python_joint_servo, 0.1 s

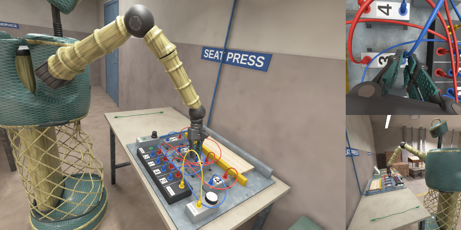R joints 130 26 -4 93 -51 -38 109, 760 -547 127, 1 -28 -96, -100 0 -1, 14. Torso joints 719. Base. Camera 370 -1215 649, 31 87 -38, 95 -28 12
arm.servo_j([2.267, 0.449, -0.062, 1.621, -0.886, -0.659, 1.899])
arm.gripper.move(0.014)
torso.move(0.719)
base.move(0.000, 0.000, 0.000)

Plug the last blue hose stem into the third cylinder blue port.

arm.servo_j([2.266, 0.446, -0.062, 1.623, -0.885, -0.656, 1.902])
arm.gripper.move(0.000)
